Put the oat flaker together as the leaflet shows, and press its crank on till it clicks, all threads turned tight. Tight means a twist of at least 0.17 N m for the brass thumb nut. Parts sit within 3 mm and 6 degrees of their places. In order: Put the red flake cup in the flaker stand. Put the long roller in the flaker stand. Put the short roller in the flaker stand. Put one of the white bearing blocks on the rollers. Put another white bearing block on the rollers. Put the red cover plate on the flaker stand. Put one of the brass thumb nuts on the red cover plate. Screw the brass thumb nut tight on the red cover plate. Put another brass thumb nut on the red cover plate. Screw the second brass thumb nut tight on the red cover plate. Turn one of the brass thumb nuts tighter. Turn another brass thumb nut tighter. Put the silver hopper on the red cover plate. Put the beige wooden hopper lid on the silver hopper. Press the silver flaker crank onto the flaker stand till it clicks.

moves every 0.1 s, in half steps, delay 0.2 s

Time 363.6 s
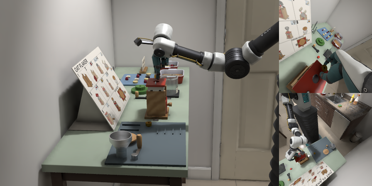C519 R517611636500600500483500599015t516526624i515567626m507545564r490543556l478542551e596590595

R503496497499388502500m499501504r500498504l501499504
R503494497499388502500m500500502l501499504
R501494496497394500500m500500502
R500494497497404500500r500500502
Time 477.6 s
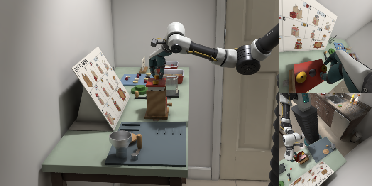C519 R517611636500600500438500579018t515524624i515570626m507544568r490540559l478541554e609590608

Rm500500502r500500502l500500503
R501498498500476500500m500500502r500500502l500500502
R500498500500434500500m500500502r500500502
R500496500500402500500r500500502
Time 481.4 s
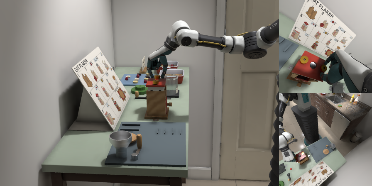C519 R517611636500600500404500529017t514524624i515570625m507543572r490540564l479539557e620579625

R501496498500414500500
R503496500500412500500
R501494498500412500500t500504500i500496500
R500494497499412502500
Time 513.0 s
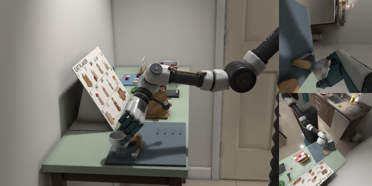C519 R481633528430570486520500402056t515498625i515594627m506543574r490540566l479539559e587592557

Rt500504500
Rt500504500
Rt500504500
Rt500504500
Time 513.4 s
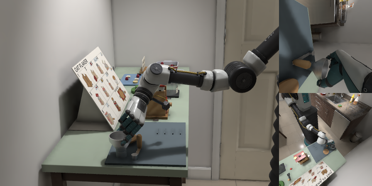C519 R481633529430570486520500402054t515502625i515599626m506543574r490540566l479539559e587592557

Rt500501500i500502500
Rt500506500i500495501m500500499r500500498l500500499
Rt501513500i501487503m500500497r500500497l500500497
Rt501517500i500484503
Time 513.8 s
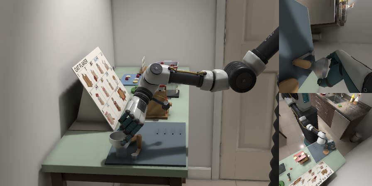C519 R481633529430570486520500402052t515505624i515600626m506543574r490540566l479539559e587592557

Rm500500497r500500497l501500497
Rt501517499i501485502m500500497r500500497
Ri501487501m500500497l501501498
Rt501519498m500500497r500500497l500500498
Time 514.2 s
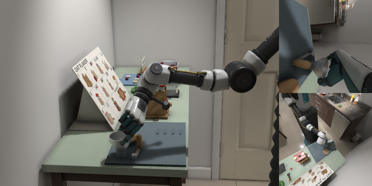C519 R481633528430570486520500402048t515507625i515595627m506543571r490540563l479539556e587592557

Rm500500497l500500498
Rt501517499m500500497r499500497l500500498
hold
Ri500487502m500501497r500501498l500501499
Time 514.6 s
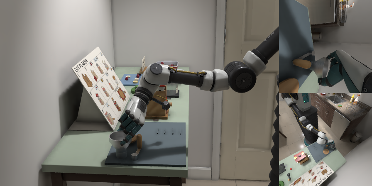C519 R481633529430570486520501402046t515508625i515594626m506543567r491540560l479539554e587592557

R504496495
hold
Rt502516499m500501499r499501499l500501499
hold
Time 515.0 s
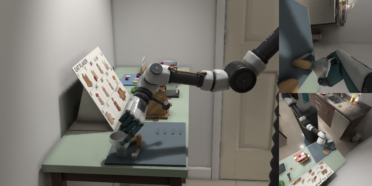C519 R482633528430570486520501402047t514508625i515595627m506545563r490541557l478541551e587592557

hold
R503472497r500501499
R506444500
R513412503
R524400515
R525396541498502499500
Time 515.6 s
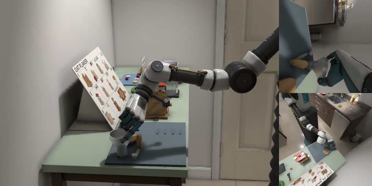C519 R482628528430570486520501402047t516508625i515595627m506545563r490542556l478541551e587593557

R522406569
R520420589497504497500
R521430598497506497500
R525438602
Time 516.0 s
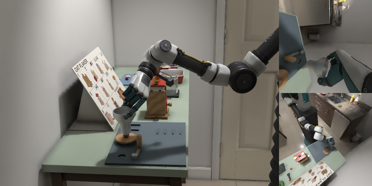C519 R486608538431571487519500402047t516508625i515595627m506545563r490542556l478541551e588594567

R528440602500504500500
R531444601499504502500
R532448603497504500500
R535452605498504499500
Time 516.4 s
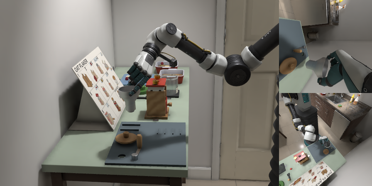C519 R490598556431571488516498401047t516508625i515595627m506545563r490542556l478541551e590592581

R535454605500504500500
R537458607
R540462606502502501500
R543468606
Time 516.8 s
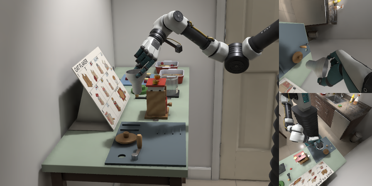C519 R497589577431571489513497401047t516508625i515595627m506545563r490542556l478541551e597585604

R544474608502502501500t499517499r500501500
R546482609
R548492609502500501500
R549504604
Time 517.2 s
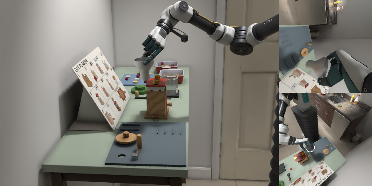C519 R505583598430571491512498401047t516508625i515595627m506545563r490543556l478541551e608571625

R546516596503498500500
R536528574503498500500
R526532549
R514522523
